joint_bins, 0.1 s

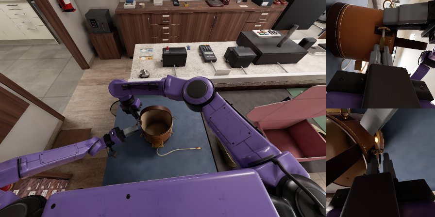R joints 97 -16 65 56 -32 -106 -64, 459 99 969, -15 -22 -96, 24 94 -25, 14. L joints 63 74 67 120 47 -39 -69, 388 115 960, 37 -93 -6, -2 -7 100, 8. Torso joints 828. Base. Head -6 56. Camera 121 -7 1532, 56 -6 -83, -10 -99 0

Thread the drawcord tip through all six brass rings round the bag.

131 126 129 127 131 124 127 47 123 131 130 133 138 132 114 1 128 128 128 128 128 128
